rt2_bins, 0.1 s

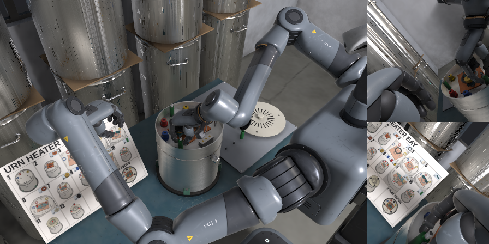R 434 191 265, 4 2 -100, 97 24 4, 4, tips 17 33 124, 25 60 125, 6 45 64, -14 42 57. L 523 367 373, 10 -33 -94, -26 90 -35, 20, tips 17 -29 123, 25 -65 125, 6 -65 124, -14 -66 121. Base. Camera -51 624 991, 52 -48 -70, -67 -74 0

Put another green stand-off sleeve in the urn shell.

0 128 128 128 128 128 128 238 128 126 128 128 130 128 128 128 128 128 128 128 128 128 128 128 128 128 202 128 128 128 128 128 128 128 128 128 128 128 128 128 128 128
